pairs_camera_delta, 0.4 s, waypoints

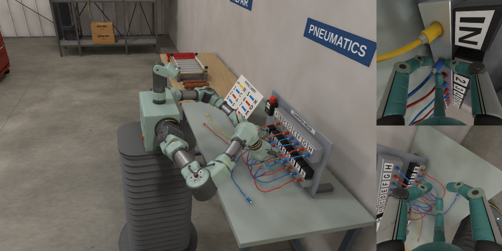R 361 171 1246, 57 62 55, -79 59 15, 32, tips 0 -24 146, 21 12 147, -20 12 147. L 507 97 1828, 81 54 22, 55 -84 3, 30, tips 0 19 144, 22 -11 147, -22 -12 147. Base. Camera 1112, 4 -85 -52

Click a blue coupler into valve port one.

R: position x=+1 y=+0 z=+1 rotation rx=+0.0 ry=+0.0 rz=+0.1 grip=-1 thumb thumb_x=+0 thumb_y=+0 thumb_z=+1 index index_x=+0 index_y=+0 index_z=+0 middle middle_x=+0 middle_y=+0 middle_z=+0 | L: position x=-34 y=-29 z=+3 rotation rx=+0.8 ry=+0.2 rz=+1.1 grip=+6 thumb thumb_x=+0 thumb_y=+12 thumb_z=+4 index index_x=-1 index_y=-1 index_z=+0 middle middle_x=+1 middle_y=+0 middle_z=+0 | base forward=+0 left=+0 turn_left=+0.0
